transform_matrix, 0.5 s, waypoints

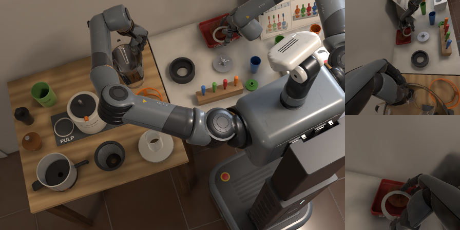R 575 -97 71, 13 32 -94, 91 -41 -2, 49, tips 17 2 124, 28 92 125, 6 44 72, -13 40 64. L 559 291 276, -20 36 -91, -43 80 41, 0, tips 17 -42 123, 24 -56 124, 6 -56 124, -13 -51 121. Base. Camera -264 427 1629, 36 -10 -93, -44 -89 -8
right matrix: 0.391 0.911 0.129 0.575 0.853 -0.411 0.323 -0.097 0.347 -0.016 -0.938 0.071; gripper: 0.049; thumb: 0.017 0.002 0.124; index: 0.028 0.092 0.125; middle: 0.006 0.044 0.072; ring: -0.013 0.040 0.064
left matrix: -0.880 -0.433 -0.196 0.559 -0.476 0.802 0.361 0.291 0.001 0.410 -0.912 0.276; gripper: 0.000; thumb: 0.017 -0.042 0.123; index: 0.024 -0.056 0.124; middle: 0.006 -0.056 0.124; ring: -0.013 -0.051 0.121
base: 0.000 0.000 0.000

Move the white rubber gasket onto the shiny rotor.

right matrix: -0.150 0.982 -0.118 0.525 0.909 0.183 0.373 -0.084 0.388 -0.051 -0.920 0.072; gripper: 0.048; thumb: 0.017 0.003 0.124; index: 0.028 0.091 0.125
left matrix: -0.880 -0.433 -0.198 0.558 -0.476 0.799 0.369 0.291 -0.002 0.418 -0.908 0.279; thumb: 0.022 -0.069 0.110; index: 0.022 -0.036 0.115; middle: 0.006 -0.042 0.116
